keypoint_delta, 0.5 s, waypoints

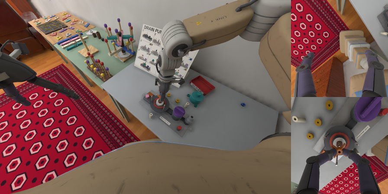R 76 450 287, -1 100 0, -7 0 -100, 8, tips 0 -13 145, 0 12 146. L -306 256 157, 0 100 0, 99 0 15, 126, tips 0 75 146, 0 -74 147. Base. Camera 566, -2 84 54, 100 2 0

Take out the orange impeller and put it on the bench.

R563479545510499488495499509t500527484i500459471 L500500500500500500500500500
